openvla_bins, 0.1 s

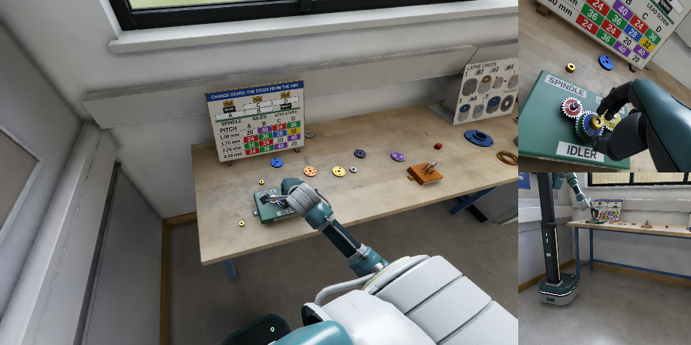R 102 96 774, 1 56 83, -2 -83 56, 29, tips 15 25 124, 24 69 125, 7 69 125, -10 40 65, -22 40 59. Base. Head -25 51. Camera 1601, 0 -63 -78

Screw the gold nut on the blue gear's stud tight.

128 129 128 128 106 101 77 128 128 128 128 128 128 128 128 128 128 128 128 128 128 128 128 128 128 128 128
